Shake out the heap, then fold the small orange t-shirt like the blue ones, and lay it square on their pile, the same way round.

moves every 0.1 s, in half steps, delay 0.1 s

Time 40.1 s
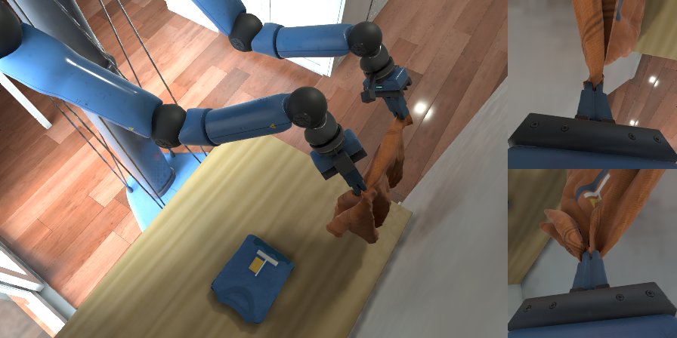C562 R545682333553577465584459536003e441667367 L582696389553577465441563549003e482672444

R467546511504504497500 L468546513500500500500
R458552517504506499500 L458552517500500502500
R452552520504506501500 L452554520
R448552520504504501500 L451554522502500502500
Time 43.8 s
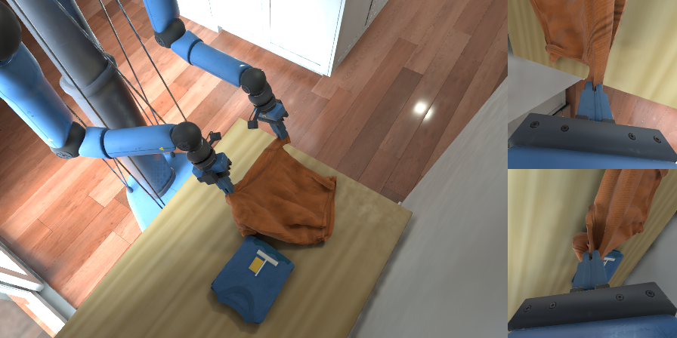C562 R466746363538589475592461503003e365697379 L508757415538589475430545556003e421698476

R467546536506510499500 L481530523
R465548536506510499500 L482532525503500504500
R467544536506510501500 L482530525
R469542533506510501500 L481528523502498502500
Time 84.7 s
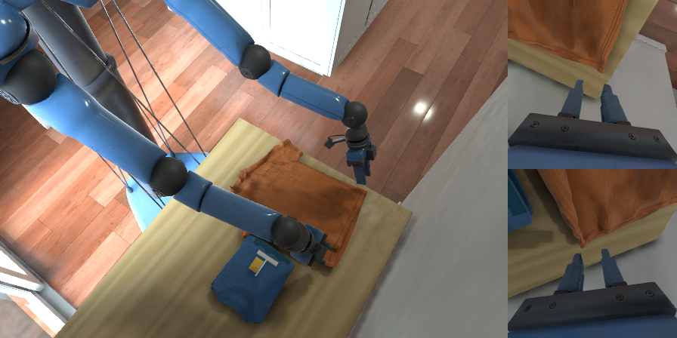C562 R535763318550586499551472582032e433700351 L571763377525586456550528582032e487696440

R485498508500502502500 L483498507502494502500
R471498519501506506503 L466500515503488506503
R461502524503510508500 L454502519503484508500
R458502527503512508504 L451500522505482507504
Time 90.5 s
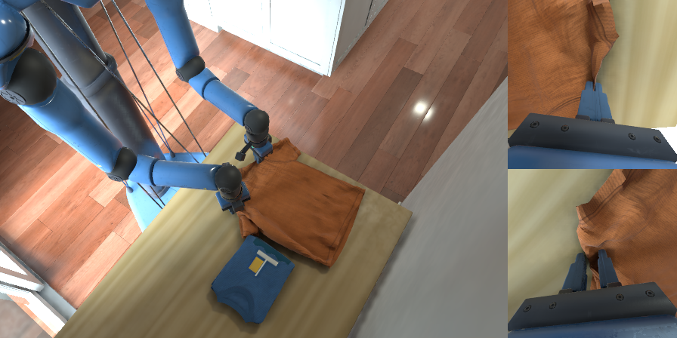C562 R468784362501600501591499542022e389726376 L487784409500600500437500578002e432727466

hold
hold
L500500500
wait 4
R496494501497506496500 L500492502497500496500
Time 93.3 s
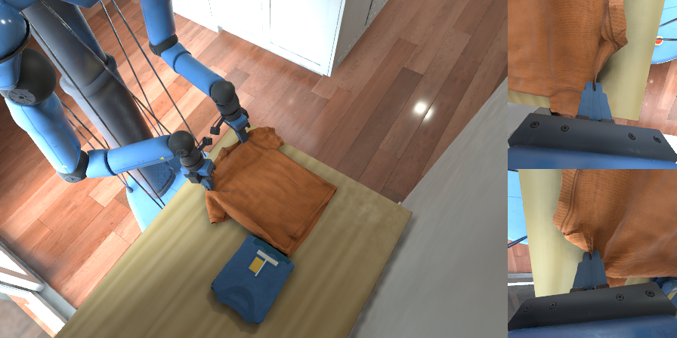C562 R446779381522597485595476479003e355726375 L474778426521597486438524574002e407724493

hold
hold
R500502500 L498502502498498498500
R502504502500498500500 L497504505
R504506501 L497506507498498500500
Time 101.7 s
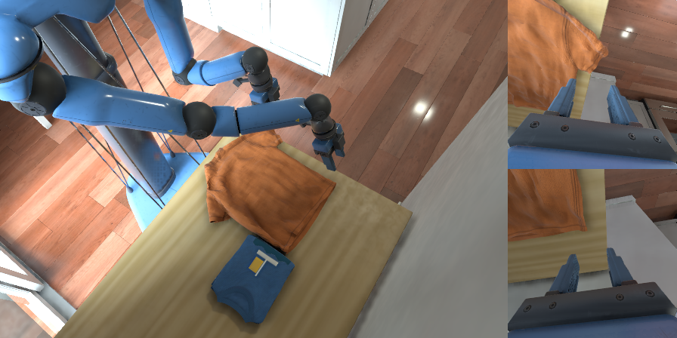C562 R549755388534592478555500584048e450698390 L499756435520597487555500584054e426741473

R500538500e500540500 L498538500e500540500
R500540500e500540500 L500538500e500540500
R500538500e500540500 L500538500e500540500
R500534500e500540500 L500534500e502540500
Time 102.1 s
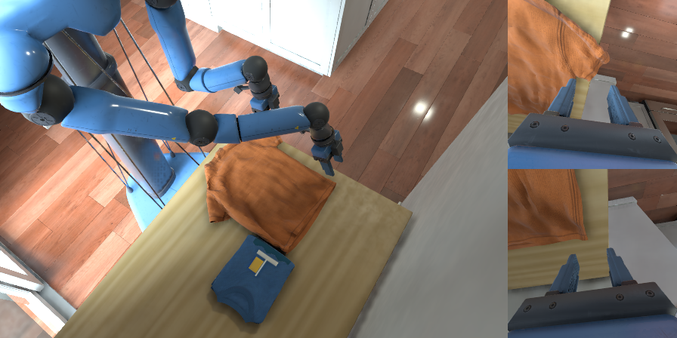C562 R549765388534592478555500584048e450707390 L499765435520597487555500584054e426750473

R500524500e498542500 L500526500e508540497
R498512500e498526500 L500512500e506524497
hold
hold
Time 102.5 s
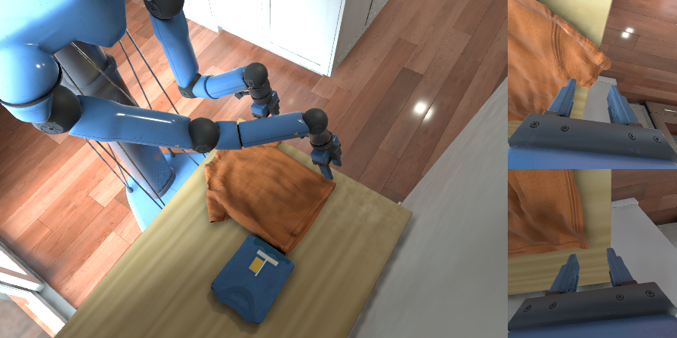C562 R549769388534592478555500584048e450712390 L499769435520597487555500584054e427755472

L498502500
hold
hold
R500508500 L500508500498502502500
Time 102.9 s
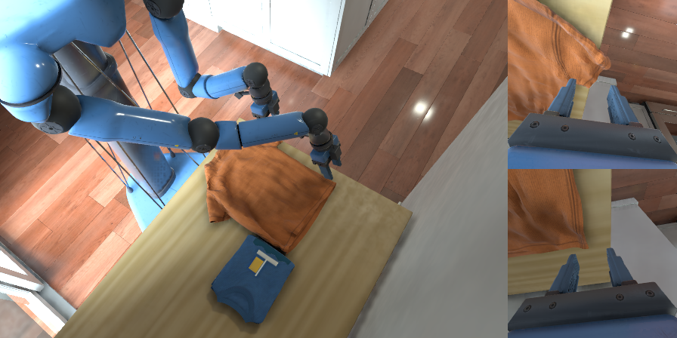C562 R549769388534592478555500584048e450712390 L499769435520597487555500584054e427755472

R496516501 L498518502497506505500
R494522501498502500500 L499526506497508507500
R494528503 L499530506495510509503
R494530503500502500500 L499534506493512509500
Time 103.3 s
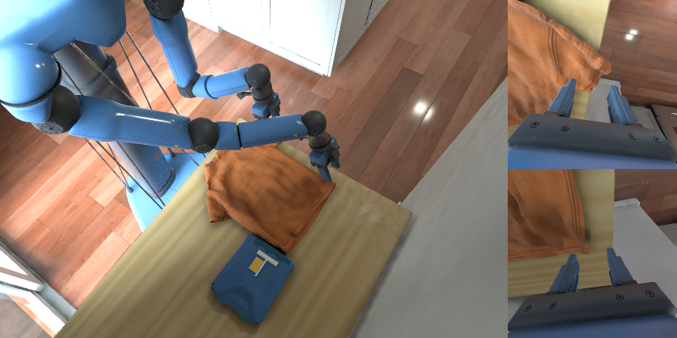C562 R548773388533591477556501583048e449713390 L499774436515597484559504581054e426755473

R492532503 L499536508494512511500
R492532503500502498500 L499534508496512511500
R494530501500504498500 L501530506495510509500
R494524501 L499526504495508507500
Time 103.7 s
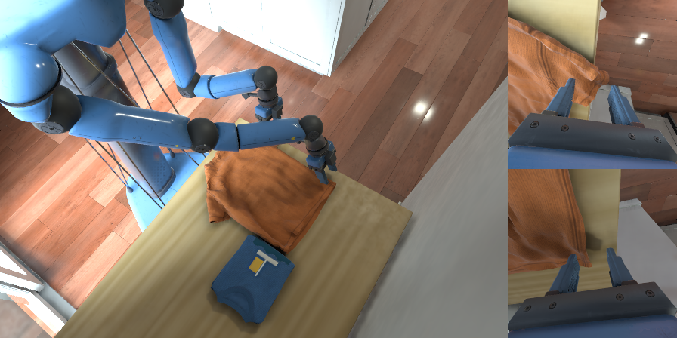C562 R546780389533591476557500582048e449714390 L499782437506597478565513575057e425755473

R496516503 L499520504497508505500
R496510501 L498512502499504504500
hold
L500500500
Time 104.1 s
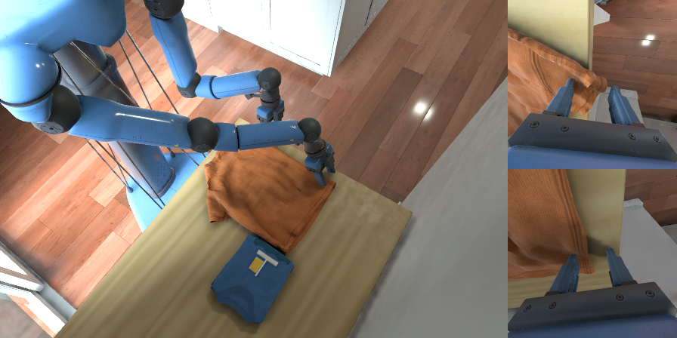C562 R546783389534591476558500582048e449714391 L499785438501597476568517572057e426755473

R500504500
hold
hold
R498504500500500500494 L498500498500500500491
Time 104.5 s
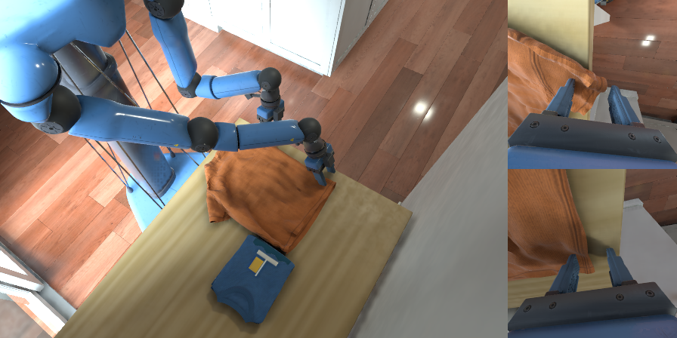C562 R546783389534591476558500582048e449713391 L498785438501597476567517572057e426755473

R498504500500500500485 L495500495500500500481
L493498493
R500504500502500502477 L493498493500500500473
L495500493
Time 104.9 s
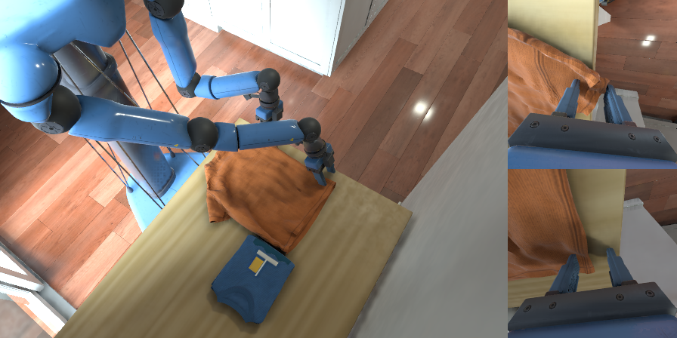C562 R546783389534591476558501582041e449714391 L497785437501597476567517572034e425755473

R500504500500500500483 L495500493500500500490
L495500493
R498504500500500500491 L495500493500500500490
L493500493
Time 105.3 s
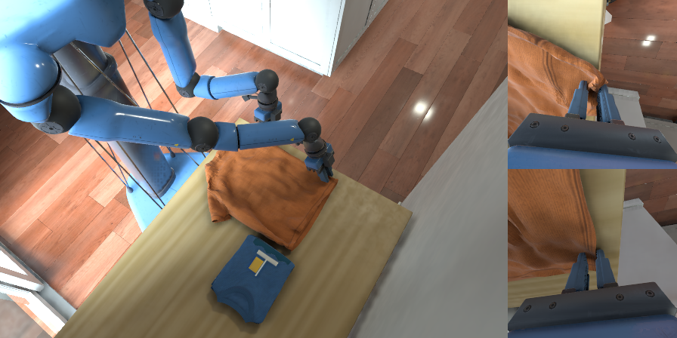C562 R546783389533591476558501582011e449713391 L496784435501597476567517572014e425755473

R500504498502500500495 L491504491500500500495
R500504498 L490502489500500500495
L491504491
hold
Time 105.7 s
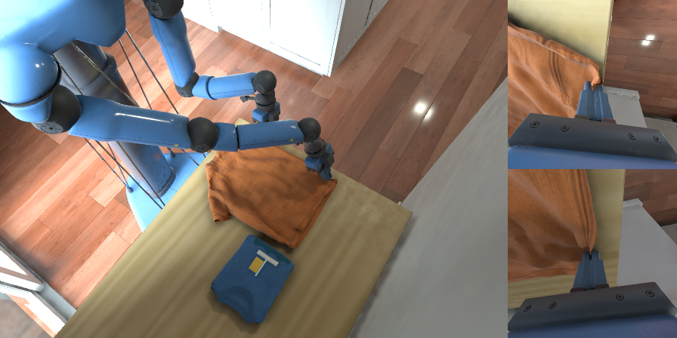C562 R546783389534591476558500582002e449714391 L495784434502597476568517572004e424755474

hold
hold
R498498498 L500494500498498498500
R498492498 L500482500495496495500
R500488498502498500500 L500472500495492491500
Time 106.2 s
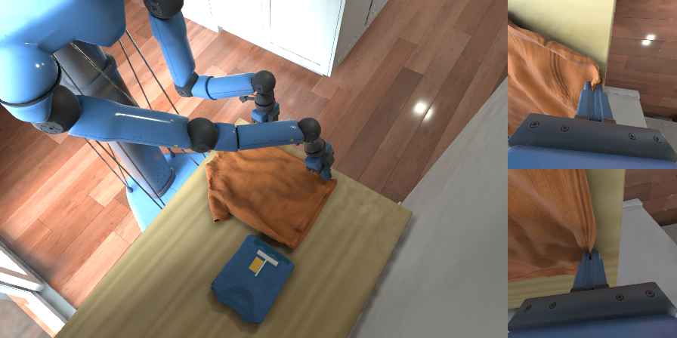C562 R546783389534591476558500582002e448714391 L494783434502597475567517572004e423755474

R498484498 L500466500492490489500
R496482499504498499500 L498466500492492489500
R498482498 L498466498494492489500
R497484496506498497500 L495466493498492486500
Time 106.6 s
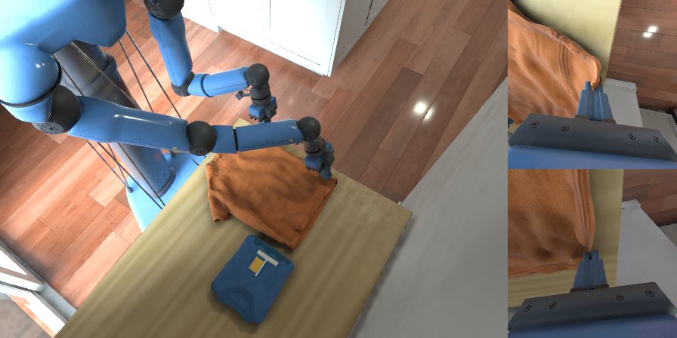C562 R545779389534592479557498582002e446717389 L494775434513595470564515576004e419755475

R497486494508498497500 L492468487500494486500
R495486491509500495500 L487466480502494486500
R492486489511500494500 L482466474503492483500
R492488489513498494500 L479472471506492485500
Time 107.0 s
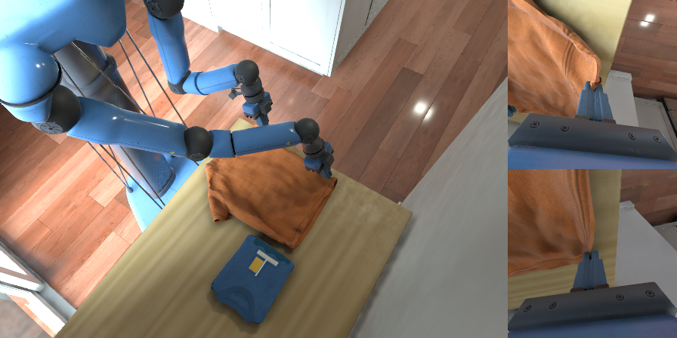C562 R544776388537592484556492583002e443721387 L493769431523593472561509579004e417754477

R492490489513498492500 L479478469506494487500
R492494485513498492500 L479484467507494491500
R491496483515498494500 L477490467507494493500
R489496481517500493500 L477494467507496493500
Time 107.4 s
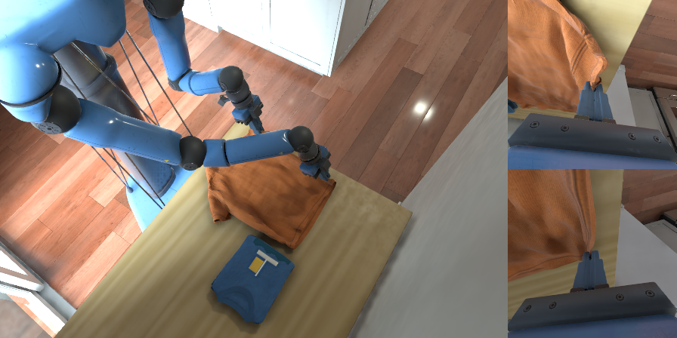C562 R542774385542590495554480582002e438728382 L487763423535591479557498582004e418754480

R487496482517500491500 L476496465505496493500
R487496482517500491500 L476496465505494495500
R487498482517498493500 L477498467505494495500
R487502482517498493500 L477504467506494497500
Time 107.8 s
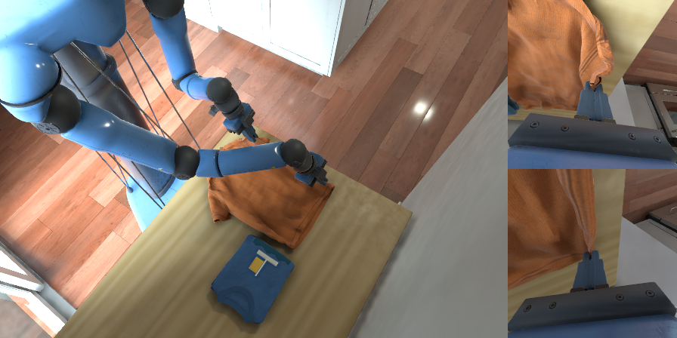C562 R540773381547588505552467579002e433732378 L483763416539590484553492584004e421755479

R487504484515498494500 L478510465508494499500
R487508484515498494500 L478518463508494501500
R489508481515496492500 L478524465506494501500
R489512483513496494500 L479528469507494503500
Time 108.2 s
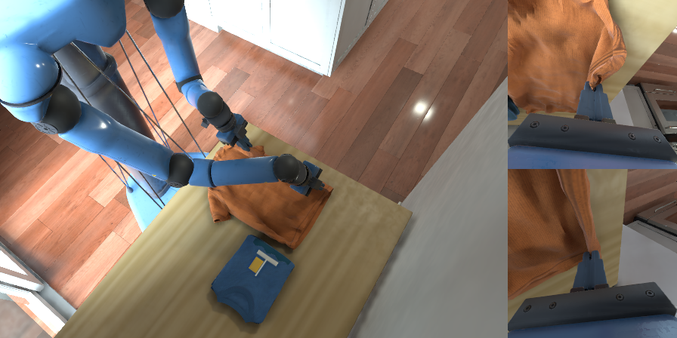C562 R537774377551584517549456575002e429736374 L478765408541591491549486586004e425755474

R492512485513498494500 L482528473507494503500
R492512487511500494500 L484528476507494503500
R492512489509498495500 L486530478507494505500
R492512489509498495500 L489532479507496505500
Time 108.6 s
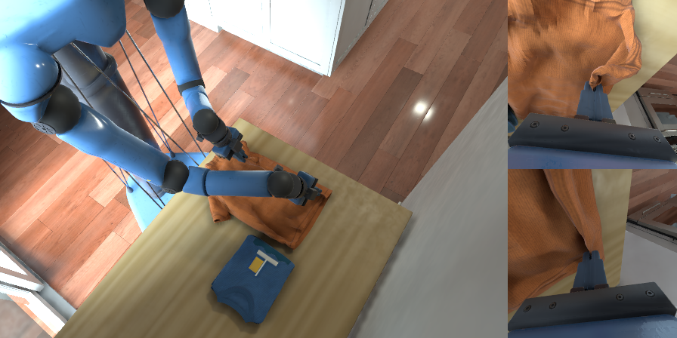C562 R535777373554580526546446571002e425739371 L474771402540592498545482588004e427755470

R493514491510500496500 L489530483505496505500
R495512493508500497500 L490524485505496503500
R495508495506500497500 L492518489503498504500
L497510494
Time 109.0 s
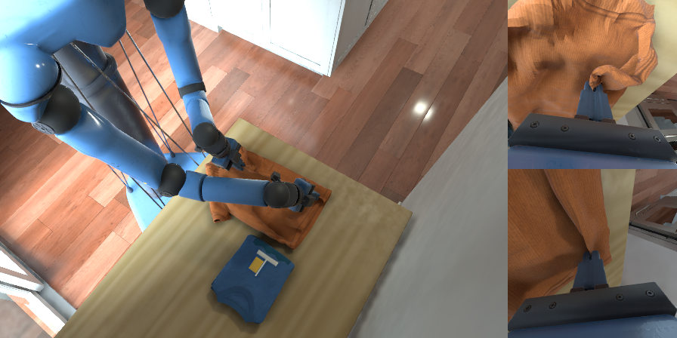C562 R534780371557576531543440567002e422740369 L471778398537593504542480588004e428755466

hold
R500500500
hold
L498500500502500500500
hold
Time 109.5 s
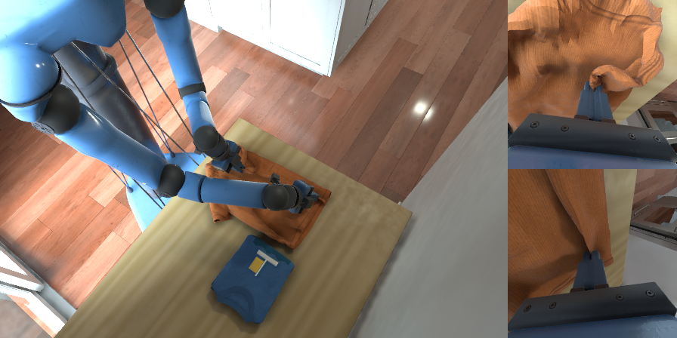C562 R534780371557576532543439567002e422740368 L471779397536593504543480588004e428755465

L496500501
R498500498 L492502501502504500500
R497502496502498500500 L488502500504506499500
R497502496 L486502500504506501500
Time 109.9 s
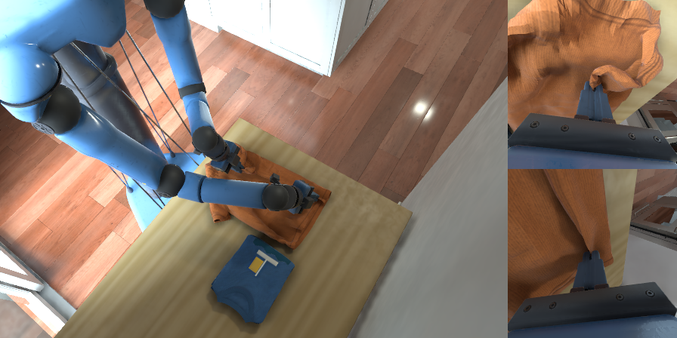C562 R533780371557575533543439567002e422740368 L470780397536593505544478587004e428755466

R497502496 L486502500504508501500
R497502496 L486504502504508499500
R497500496500500498500 L488502502504506499500
R498500498 L490500502
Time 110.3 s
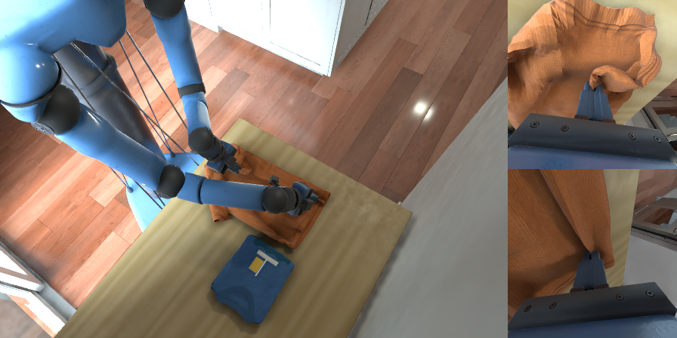C562 R533781370557575533542438567002e422740368 L467780397536593506548476584004e428755466

R498500498 L494500501502502502500
hold
L500500500500500500500
hold
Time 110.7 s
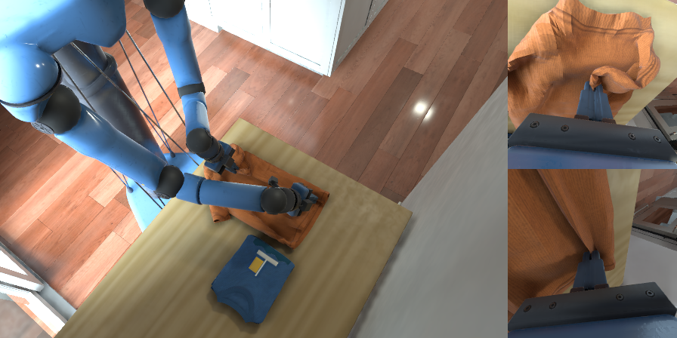C562 R532781369557575533542438567002e421741368 L466780397536593506550475583004e428755466

R500500502500500500520 L500500500500500500518
hold
hold
hold
hold
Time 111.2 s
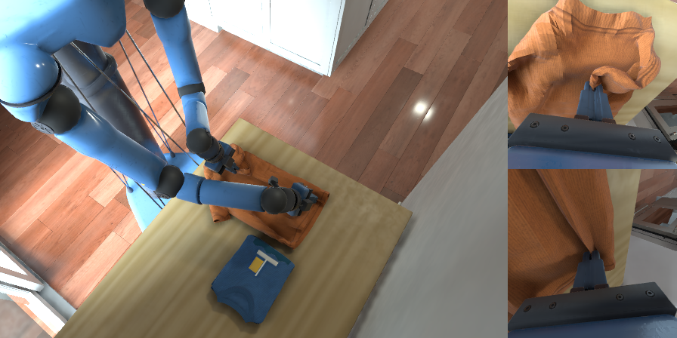C562 R533781370557575533542438567008e421741368 L466781397536593506550475583008e427755466

hold
hold
hold
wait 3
R491498493498500502503 L499486496495502495500
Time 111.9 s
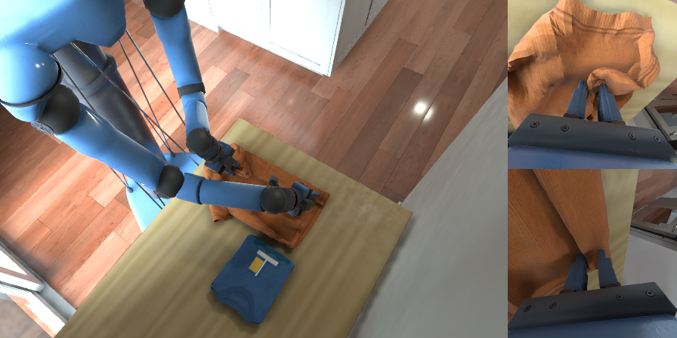C562 R533780370558574533542438567022e421741368 L466781397536593506550475583022e428755466

R484488488497500505505 L497474492488504490505
R481478485497500505500 L495466493484504486500
R477472483494500503503 L495460493483504484508
R475470482492500503500 L499464492484504488500
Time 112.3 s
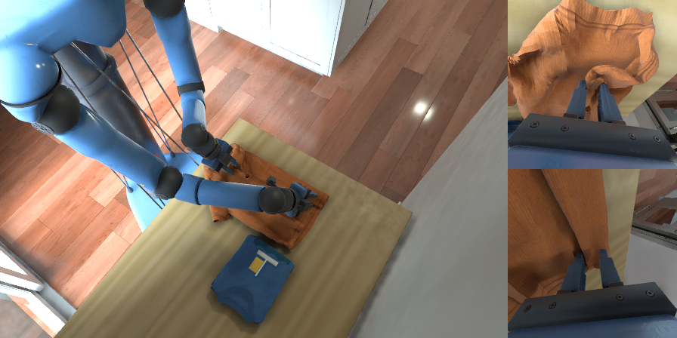C562 R530778367556576532543440568027e420741367 L465776396542591498551478583027e427755469

R473470480493500505505 L503470491485504492504
R466472475493500507500 L507478493487502496500
R459474472491500507505 L514482496490502500505
R452476465487500506500 L518484501490502504500
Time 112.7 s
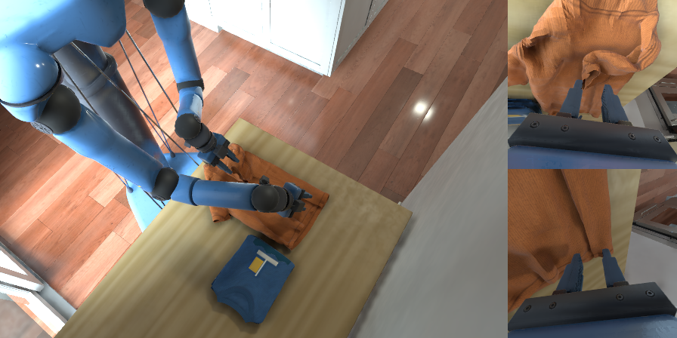C562 R523771363553580528545446571035e417743367 L466769394548587487551484584034e426755472

R443478460485500506505 L525482502490502504505
R437480457483500509500 L529482504488502504500
R434482454481502511504 L531482505488504504504
R432484454481502509500 L533482503490502504500
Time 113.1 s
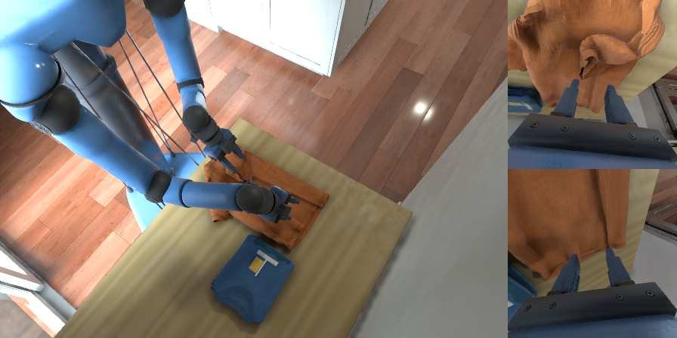C562 R511766354549585518548456576045e412746366 L471765395545587479553492584044e426755473

R432486456483502509500 L533482501492502503500
R435488460483502511500 L532484497494502503500
R438490465485504510500 L532486495
R437494473487504508500 L531490491498500502500
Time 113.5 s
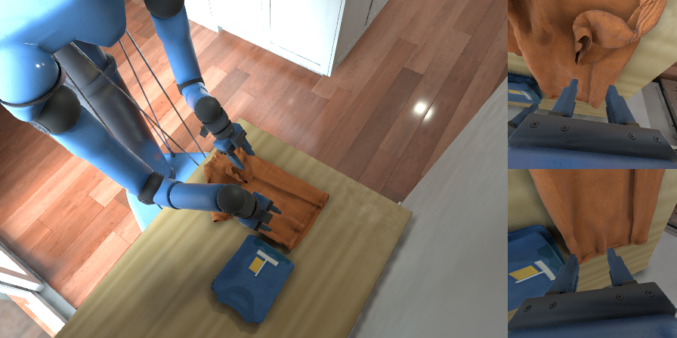C562 R495763343543590504552472581049e404749366 L479761395542587473555499584048e427755470

R432496482487506508500 L530492487
R425498489487506510500 L532494487502500502500
R420502496489506510500 L534496487
R423506502489508508500 L534498485502500502500
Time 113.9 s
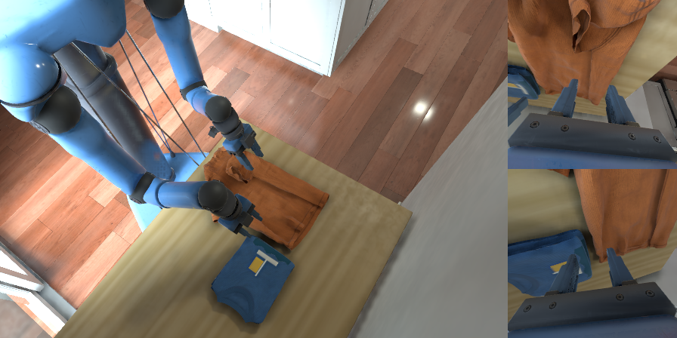C562 R481762339538592495557482580049e397751368 L486760393541587473555500583048e430755465

R428506507491506507500 L536498482503500504500
R439506512493504507500 L535498480503500504500
R454506513495504505500 L537500478503500504500
R468506515 L536500470
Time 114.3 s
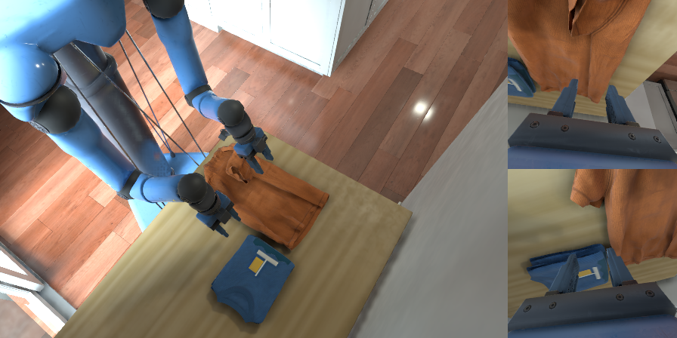C562 R465763340532594486561490579049e386754373 L494759389539589475555500583048e435753458

R478504516500500502503 L532500461502500502500
R482504515502498502500 L526502447503500504500
R484504513502496502500 L524506433
R484504513500496500500 L522508422500500502500
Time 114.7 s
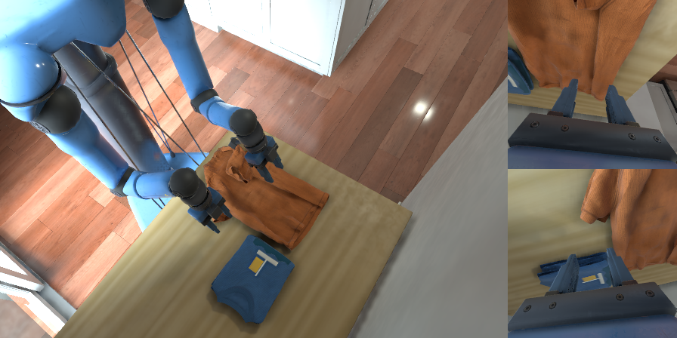C562 R459764344531594486561492579049e379755376 L502760378536590476555500583048e444749446

R484504513500496500503 L517508414503500504500
R486504512500496502500 L514510411
R488504512502496502500 L512510407500500502497
R489504510502494502500 L510510409501500504497
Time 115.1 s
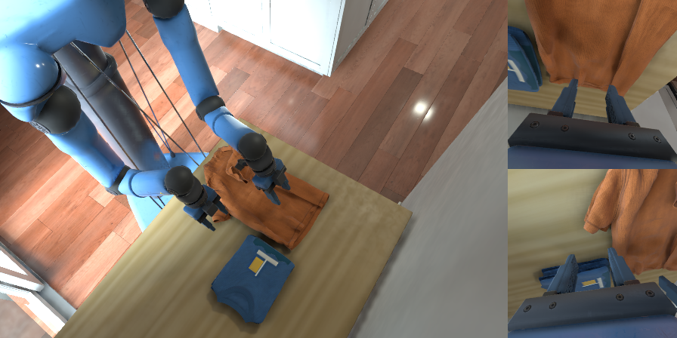C562 R456765346531594487559492580052e376755378 L506762361534591478555500583048e448744436

R489502510 L508510412
R491502509500496502503 L506510420500500502500
R491502507500496502500 L503508431500500502500
R493502507 L505506444
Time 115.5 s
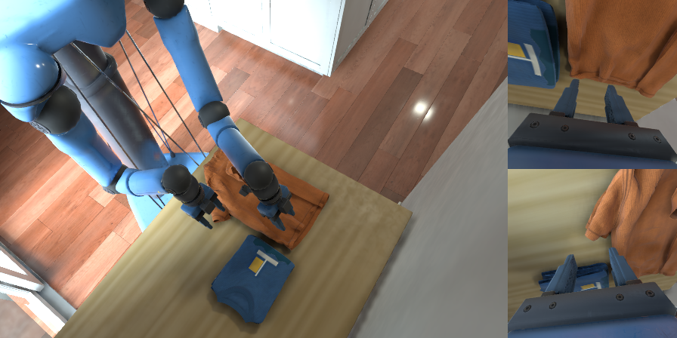C562 R454766348530595489556492582055e374755378 L508765342532592479555500584045e453734422

R495500505502498500500 L504506459500500500500
R496500503 L501502478
L501500492
L500500500
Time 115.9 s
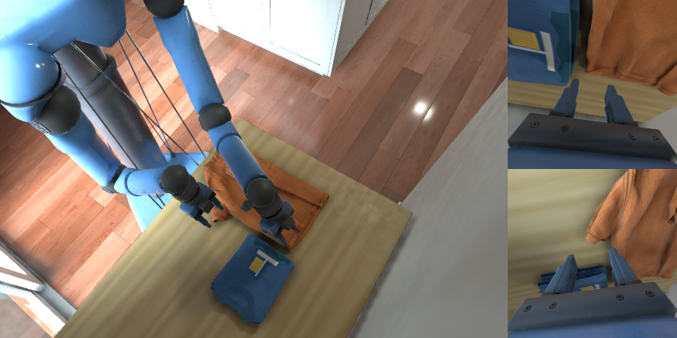C562 R452766349530595490555491583055e373755379 L509766333532593480555499584045e455728415

hold
hold
hold
R498504502499500504500 L496506501500500502496
R495510507495500507497 L492512499501500504490
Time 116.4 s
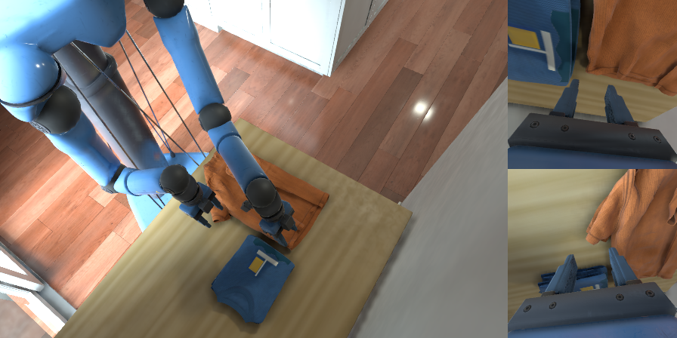C562 R452766349530595490555491583055e373755379 L509766333532593480555500584045e455728415

R493516509495500507500 L488516500503500504500
R493520507495500509500 L488518500503500504489
R493520507495498509500 L488520500
R495520507497498507500 L490522502500502502500
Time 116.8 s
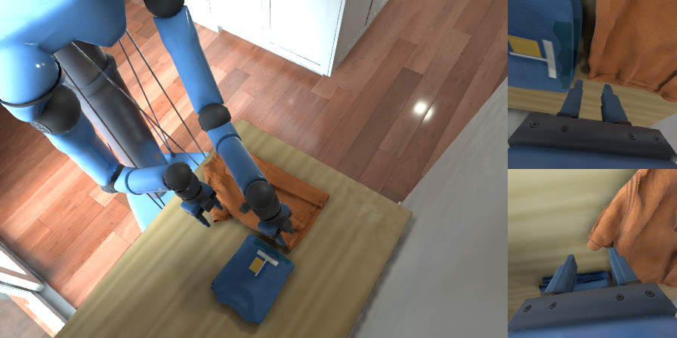C562 R451770351524596487555498583053e372755379 L507769332529594481555500584033e455728414

R497522507501500506500 L494524503
R497524505503500506500 L498524502
R498526502505500505500 L500526500
R498528500505500505500 L500528500
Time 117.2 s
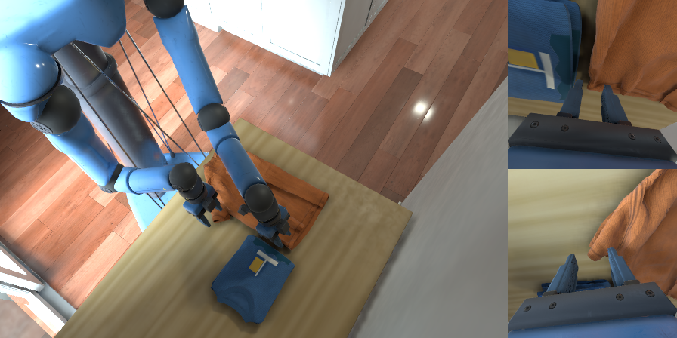C562 R450775352520597487555501584052e371755379 L505775333528594481555500583033e454729415

R498526500503500506500 L500528500
R498524500503500506500 L500526500
R500520500503500504500 L500522500
R500514500502500502500 L500518500
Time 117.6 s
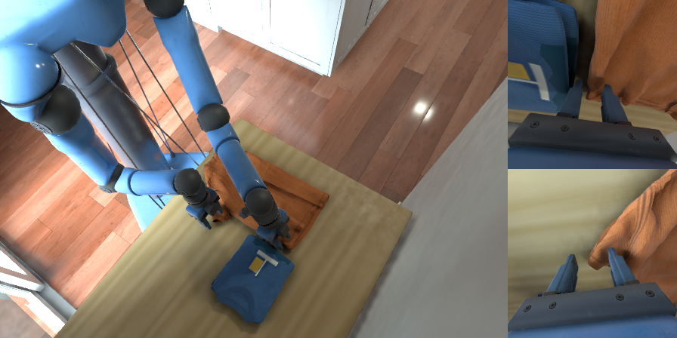C562 R450781352515598489555501584052e371755379 L505781333528594481555500583033e454729416

R498508500
hold
R500500500
hold
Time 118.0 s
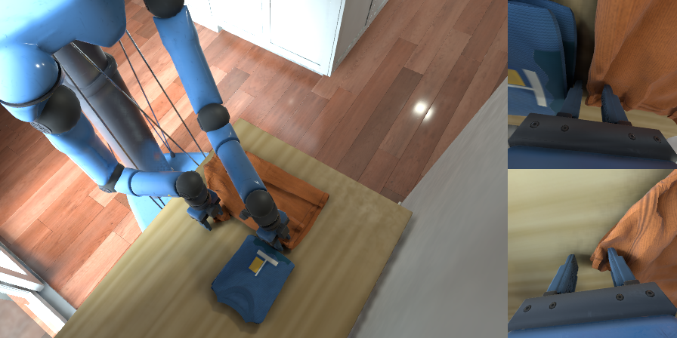C562 R450783352515598490555500584052e370755380 L505783333528594481555500583033e454729416

R500500500500500500491 L500500500500500500494
R500500502 L502500502
R503500504500500500482 L503500504500500500489
R503500504 L503500504
R503500504500500500486 L503500504500500500483
R503500506 L503500506
